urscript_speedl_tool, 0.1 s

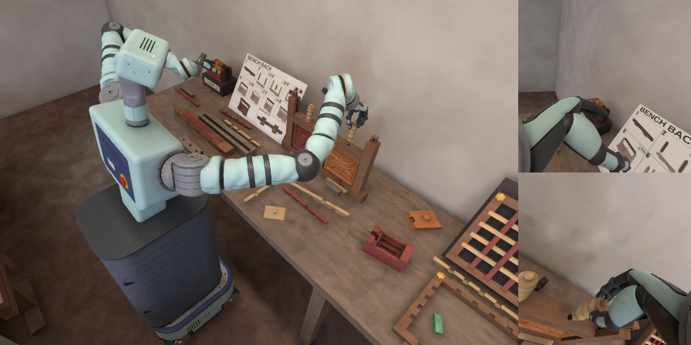R 337 685 893, 3 100 -3, 93 -2 37, 18, tips 13 22 104, 20 54 105, 6 52 106. L -201 700 1336, 78 50 38, 44 0 -90, 70, tips 13 2 104, 20 -80 105, 6 -80 105. Base. Camera 1001, 0 72 69, 100 0 0

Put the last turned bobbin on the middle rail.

speedl(in_tool([-0.001, -0.001, 0.014, 0.00, 0.00, 0.00]), a=5) # right
rq_move(245) # right
set_thumb([0.000, 0.000, 0.000]) # right
set_index([0.000, 0.000, 0.000]) # right
set_middle([0.000, 0.000, 0.000]) # right
speedl(in_tool([0.000, 0.000, 0.000, 0.00, 0.00, 0.00]), a=5) # left
rq_move(35) # left
set_thumb([0.000, 0.000, 0.000]) # left
set_index([0.000, 0.000, 0.000]) # left
set_middle([0.000, 0.000, 0.000]) # left
set_base([0.000, 0.000, 0.00])
